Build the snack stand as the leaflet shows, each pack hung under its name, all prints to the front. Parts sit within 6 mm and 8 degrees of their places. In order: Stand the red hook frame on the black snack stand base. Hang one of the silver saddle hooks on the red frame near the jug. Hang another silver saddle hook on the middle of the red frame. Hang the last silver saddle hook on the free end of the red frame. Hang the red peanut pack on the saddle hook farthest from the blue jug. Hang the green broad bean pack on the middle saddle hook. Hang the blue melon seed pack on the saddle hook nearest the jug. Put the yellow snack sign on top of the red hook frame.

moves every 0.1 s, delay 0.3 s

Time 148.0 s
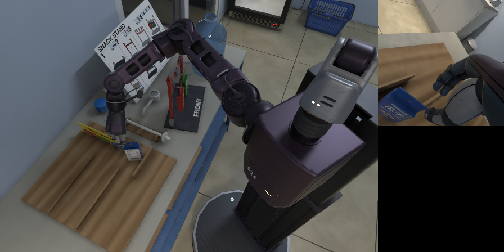C555 R444701374495600500503500400026t512520605i520558605m505559605r491533555l482533550e498630422

hold
R501504499
R502508499500499500500
R502513499
R502515499
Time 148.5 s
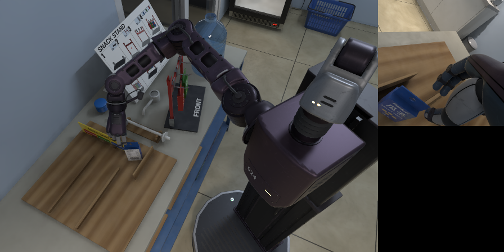C555 R444702374495600500503500400026t512520605i520558605m505559605r491533555l482533550e498630422

R501514499
R501511499
R501506499
hold
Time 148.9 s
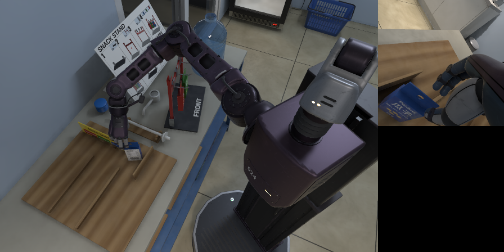C555 R444707374495600500503500400026t512520605i520558605m505559605r491533555l482533550e496631421

hold
Rt500506500i500496500m500495500
hold
Rt500506500i500496500m500495500
Rt500505500i500496500m500494500
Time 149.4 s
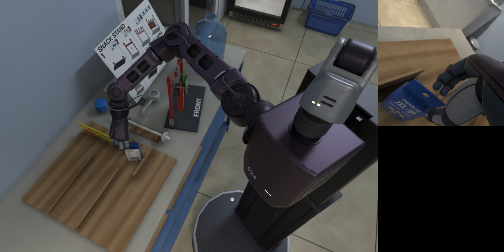C555 R445708374495600500503500400021t513523605i520556605m505557606r491533555l482533550e495632421

Rt500505500i500496500m500495500
Rt500505500i500496500m500494500
Rt500505500i500495500m500494500
Rt500505500i500495500m500494500
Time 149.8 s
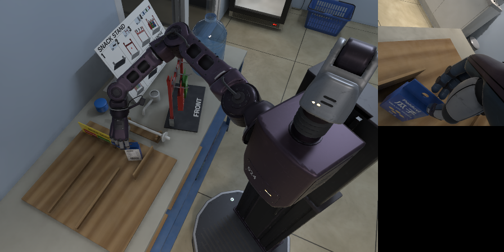C555 R445708374495600500503500400009t513529605i520552605m505550606r491533555l482533550e495632421

Rt500506500i500495500m500494500
Rt500504499i500495500m500499499
Rt500501499i500495500
Rt500508497i499498499m500495497
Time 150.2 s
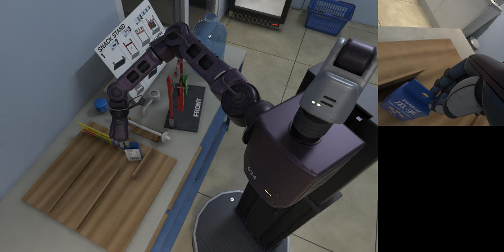C555 R445708374495600500503500400000t513533605i520547605m505545606r491533555l482533550e495632421

Rt501513496i498497498m499492497r500500498l500500498
Rt502517494i498496497m499491497l501500498
R500498499i499495497r500500497
R500494498i499493497m500493496l501501498
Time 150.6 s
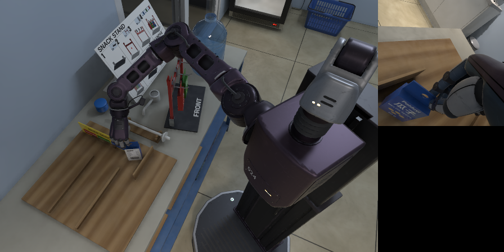C555 R445708374495600500503500400000t512534605i520545605m506544605r491533555l482533550e495632421

R500487497r500500498
R501476496t501514494r500500498l500500498
R501466496
R501456496r500500498l500500498
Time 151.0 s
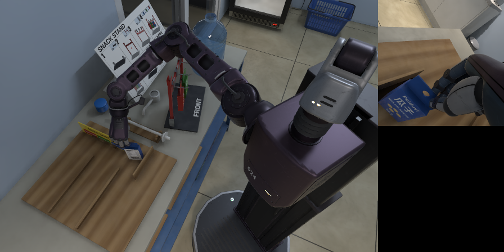C555 R444706374495600500503500400000t513535605i520546605m506544606r492533552l482533547e496631421

R501451497
R501449498r500500498l500501498
R502449499500501499500
R506453501500505500500e513497506
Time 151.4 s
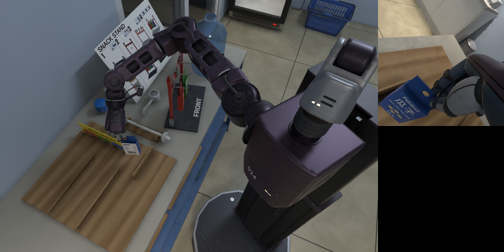C555 R445687373494600500503500400000t513535604i520545605m506544605r492533550l482533545e501627423

R511458503499510500500r500501499l500501499
R518466506499516501500
R523470508499521501500
R526473508499524501500
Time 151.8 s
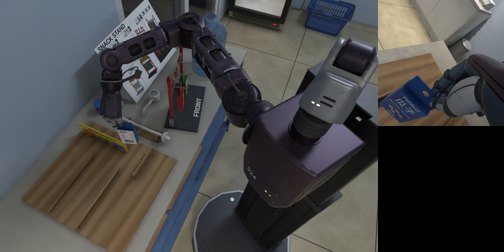C555 R448668374494600500494500400000t513535604i520545605m506544605r492534549l482534544e506625426

R527474508498524501500i498494498r500501499
R527475509498524501500
R526475509499524501500
R526475508499524501500
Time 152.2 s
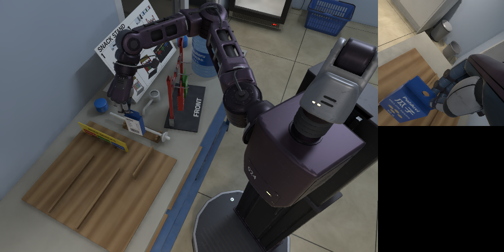C555 R457659378492600501465498406000t513535604i520546605m506544605r492534548l482535543e524619431

R525475507499523501500
R521479506499519500500
R515484505499515500500e525497496
R508491502499509500500e513504499
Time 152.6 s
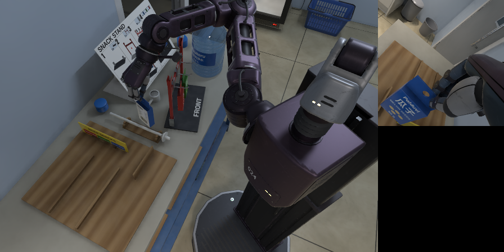C555 R467648382491600502435496424000t513535604i519546605m506544605r492535548l482535543e543612430

hold
hold
hold
hold
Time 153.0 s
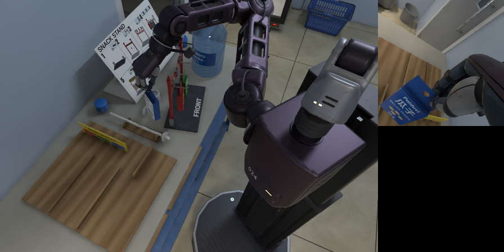C555 R472644384491600502425495434000t513535604i519546605m506544605r492535548l482535543e550612429

B498500500
Rt500514495i499493497r500501499 B492499500
B483498500
B474497500
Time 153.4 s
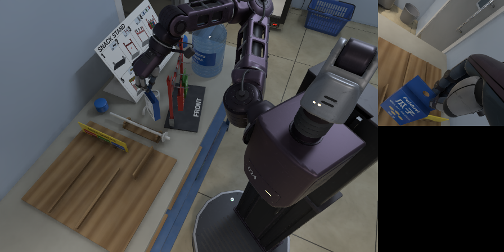C555 R472644383491600502425495434000t513535604i519546605m506544605r492535548l482535543e550612429

B466496500
B459495500
B452494500
B445494500
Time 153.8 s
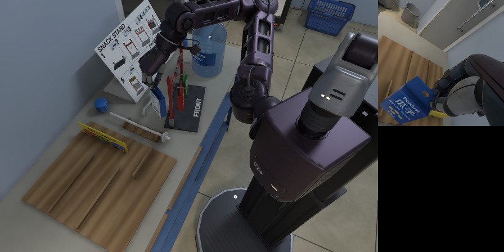C555 R479644390491600502425495434000t513535605i520545605m506544605r492536547l482535543e558612435

B442493500
B438493500
B435492500
B435492500
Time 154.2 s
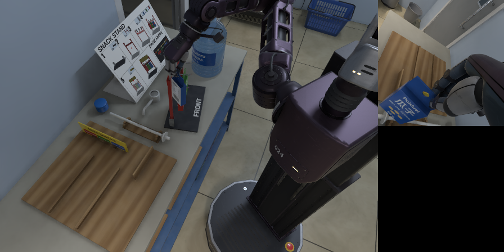C555 R497644404491600502425495434000t513535605i520545605m506544605r492536547l482535543e575612449

B435492500
B437493500
B439493500
B444493500
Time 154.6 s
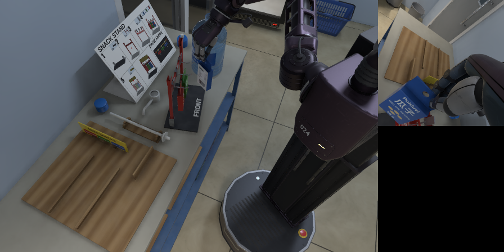C555 R519644421491600502425495434000t513535605i520545605m506544605r492536547l482535543e597612466

B449494500
B456495500
B463496500
B470496501
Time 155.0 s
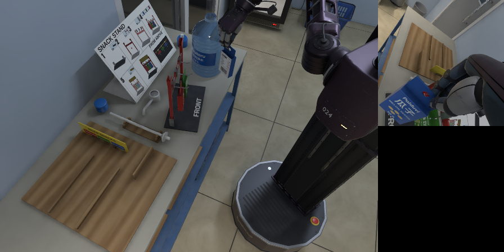C555 R540644438491600502425494434000t513535605i520545605m506544605r492536547l482535543e616612481

B478497500
B487498500
hold
hold
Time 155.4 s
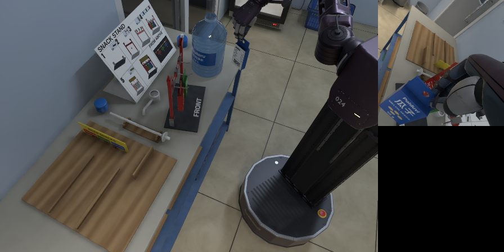C555 R549644444491600502425495434000t513535605i520545605m506544605r492536547l482535543e626612490

hold
hold
hold
hold
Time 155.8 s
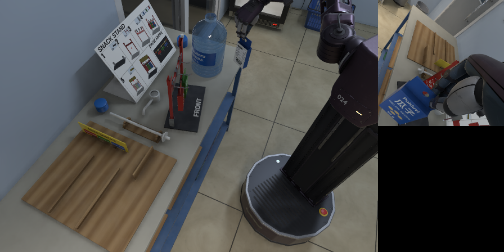C555 R549644444491600502425495434000t513535605i520545605m506544605r492536547l482535543e627612490

Rt499514494i499495498m498493497
hold
hold
Rt500514495i499494498m500494497
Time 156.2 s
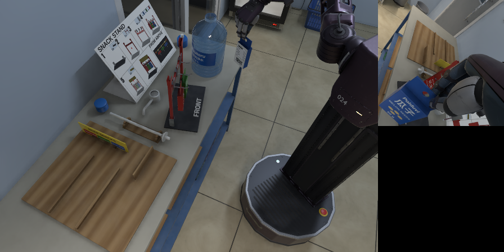C555 R550644445491600502425495434000t513535605i520546605m505544606r492536547l482535543e628612490

R499500499
R493506502500504500500
R484515506500510500500
R473525510500517500500
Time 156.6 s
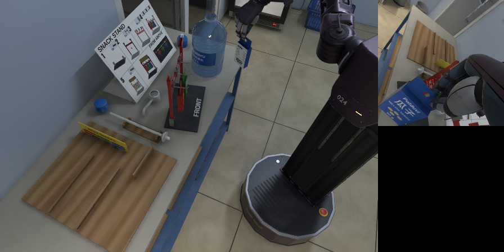C555 R549644445491600502425495434000t512535605i520546605m505544606r492536547l482535543e628612490

R465532514500521501500
R462535516500523501500
R461536517500524501500e465497501
R461536517500525501500e461508503
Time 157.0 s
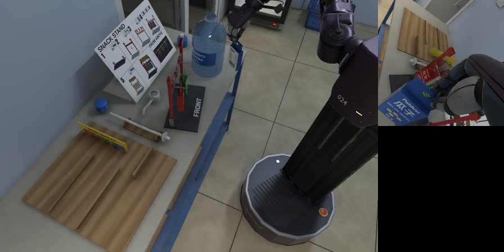C555 R538655450492600504411494454000t512535605i520546605m505545606r492536547l482535543e622608490

R460537517500525501500e458518503
R462536516500524501500
R466535515500521502500
R474529511500516502500
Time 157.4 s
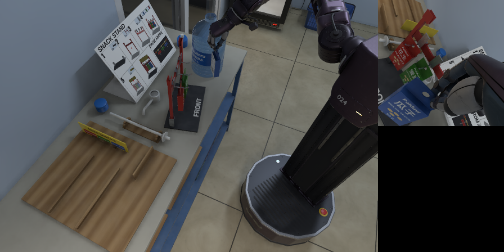C555 R522670458494600505401494487000t512535605i520546605m505545606r492536547l482535543e607610491

R484522506501511501500
R493512502
R497505500
hold
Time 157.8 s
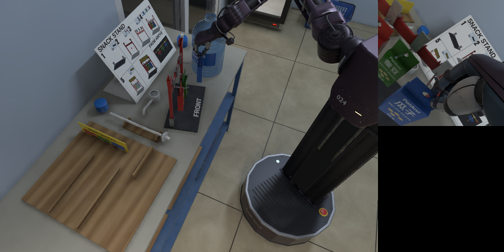C555 R512682462494600507400493507000t512535605i520546605m505545606r492536547l482535543e595617490

hold
R499500499500501501500
R498502499500503501500
R497503500500504501500
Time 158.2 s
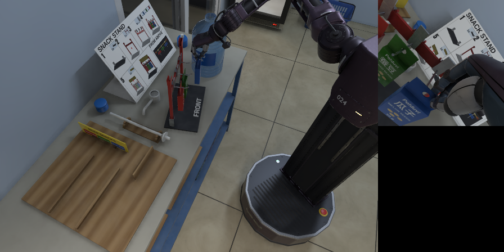C555 R512682462494600507401493507000t512535605i520546605m505545606r492536547l482535543e593618490

R496504500500504501500
R495504500500503501500
R495503500500503501500
R496503500500502501500t501513495i498493497m500492496
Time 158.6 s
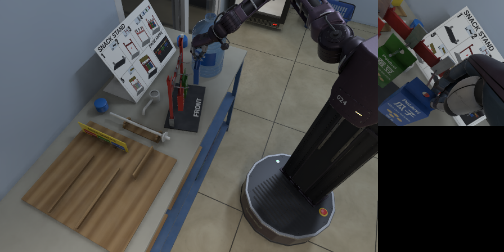C555 R510684462492599507401491512000t512535605i520546605m505545606r492536547l482535543e592619490

R496503500
R496503500500500502500
R496503500501500503500
R495503500501500503500
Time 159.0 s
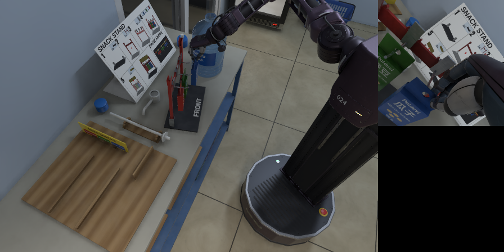C555 R509685463491599507402490515000t512535605i520545605m506545606r492536547l482535543e590620489

R495502500501500503500
R495502500500500503500
R494501500501500504500
R493501500501500505500
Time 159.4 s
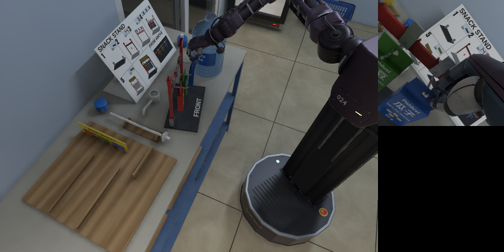C555 R506687463488599508402487515000t512535605i520545605m506544606r492536547l482535543e589621489

R493501500501500506500
R493500500501500506500
R493500500501500505500
R495501500501500504500
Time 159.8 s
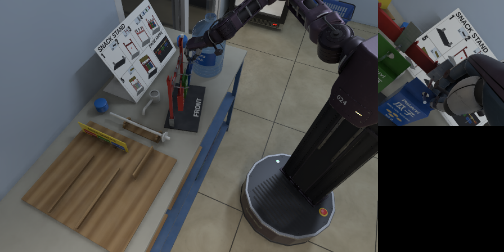C555 R503687464481598509403480514000t512535605i520545605m506544606r492536547l482535543e588623489

R497501500501500503500t502514495i499494498m498491496
R499500499
hold
hold
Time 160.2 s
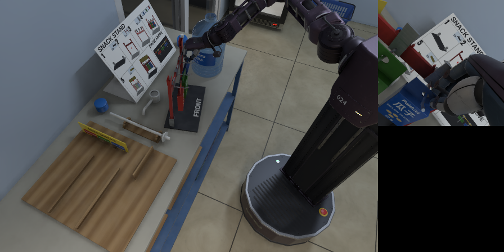C555 R501688464475596510404474514000t512535605i520545605m506544606r492536547l482535543e587624489

Rt501510496i499496498m500495497
Rt500503499i500499499m500498499
Rt500499500i500501500m500501500
Rt500497500i500504500m500503500
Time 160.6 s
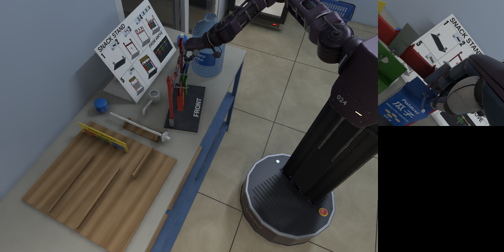C555 R501688464475596510405474514000t512535605i520545605m505544606r492536547l482535543e587624489

Rt500494500i500505500m500506500
Rt500491499i500509500m500509499r500498502l500499503
Rt500493499i500504500m500506499r500498505
Rt500497499r500499504l501498505
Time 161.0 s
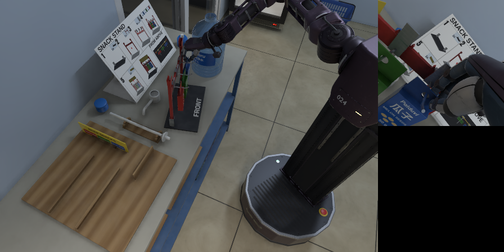C555 R501688464475596510405474514004t512532605i520549605m505547606r492536547l482535543e587624489

Rr500500503
Rt500501500m500499500r500501503l500500502
R500499499r500500503l500500502
R500495499
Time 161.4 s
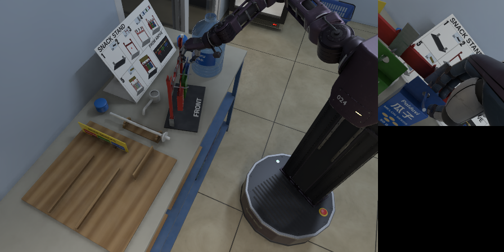C555 R501688464475596510405474514015t512526604i520553605m505553605r492534551l482533548e587624489

R500490499r500500502
R502484499i500500501
R505478499r500500501
R510474502499503500500
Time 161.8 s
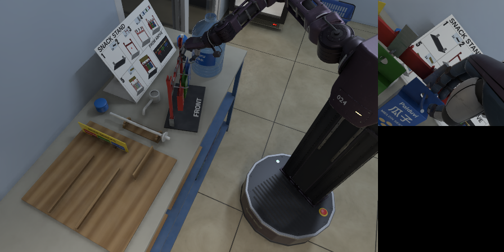C555 R501686464475596510405474514014t512526604i520552605m505552605r492534554l482533550e588623489

R515471507499507500500
R520467515498513499500i500500499
R524464522497518499500e525491504
R527463526496521499500
